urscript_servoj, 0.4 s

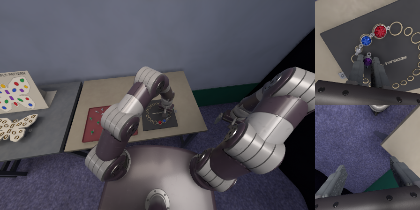R joints 37 17 29 108 0 26 -12, 326 -392 137, 0 0 -100, 43 91 0, 94. L joints -30 46 16 91 -1 27 12, 425 -24 57, -1 1 -100, 32 95 1, 20. Torso joints 751. Base. Camera 13 2 794, 55 4 -83, 7 -100 0
servoj([0.6509, 0.2971, 0.5092, 1.8883, 0.0041, 0.4492, -0.2153]) # right
rq_move(0) # right
servoj([-0.5296, 0.8021, 0.2864, 1.5896, -0.0135, 0.4746, 0.2177]) # left
rq_move(201) # left
set_torso([0.751])
set_base([0.000, 0.000, 0.0000])

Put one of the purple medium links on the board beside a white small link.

servoj([0.6507, 0.2964, 0.5092, 1.8893, 0.0057, 0.4497, -0.2166]) # right
servoj([-0.5783, 0.8781, 0.2598, 1.4909, -0.0038, 0.5154, 0.2915]) # left
rq_move(214) # left
